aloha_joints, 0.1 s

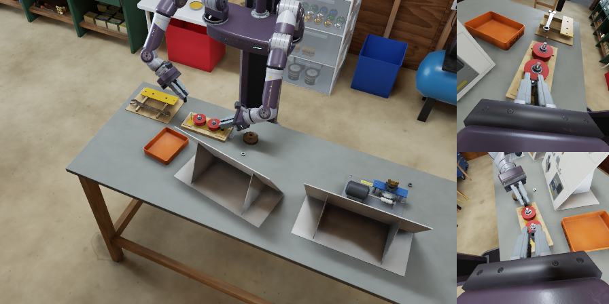R joints 14 37 40 66 -116 -64 -138, 531 -119 160, 15 80 -58, 98 -18 0, 14. L joints 9 51 49 48 -107 -63 -144, 538 73 66, 15 -83 -53, -98 -18 0, 13. Torso joints 786. Base. Camera 1767 636 1452, -60 -26 -76, -41 91 1
[0.156, 0.890, 0.857, 0.833, -1.874, -1.091, -2.507, 0.14, 0.242, 0.643, 0.706, 1.147, -2.017, -1.117, -2.414, 0.15, 0.786, 0.000, 0.000, 0.000]

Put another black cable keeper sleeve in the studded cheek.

[0.158, 0.904, 0.854, 0.825, -1.874, -1.091, -2.511, 0.00, 0.242, 0.644, 0.706, 1.146, -2.017, -1.117, -2.414, 0.00, 0.786, 0.000, 0.000, 0.000]
